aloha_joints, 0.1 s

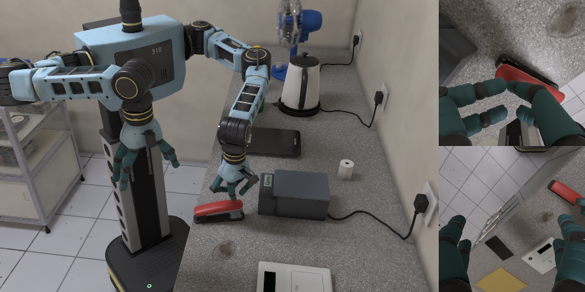R joints 115 41 -101 82 -72 98 130, 524 -224 287, 0 0 -100, 0 100 0, 112, tips 19 -66 131, 19 66 131, -19 66 131, -19 -66 131. L joints 87 10 -98 66 -89 81 -34, 539 20 83, 0 0 -100, 0 -100 0, 0, tips 1 0 133, 19 -13 106, -19 -13 106, -19 13 106. Torso joints 787. Camera 1181 -505 837, -66 49 -57, 60 80 0
[1.525, 0.172, -1.703, 1.151, -1.559, 1.421, -0.589, 0.00, 0.001, 0.000, 0.133, 0.019, -0.013, 0.106, -0.019, -0.013, 0.106, -0.019, 0.013, 0.106, 2.013, 0.723, -1.764, 1.438, -1.260, 1.716, 2.276, 1.00, 0.019, -0.066, 0.131, 0.019, 0.066, 0.131, -0.019, 0.066, 0.131, -0.019, -0.066, 0.131, 0.787]

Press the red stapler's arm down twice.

[1.489, 0.162, -1.721, 1.131, -1.579, 1.385, -0.595, 0.00, 0.001, 0.000, 0.132, 0.019, -0.014, 0.106, -0.019, -0.013, 0.106, -0.019, 0.013, 0.106, 2.013, 0.723, -1.764, 1.438, -1.260, 1.715, 2.276, 1.00, 0.019, -0.066, 0.131, 0.019, 0.066, 0.131, -0.019, 0.066, 0.131, -0.019, -0.066, 0.131, 0.787]
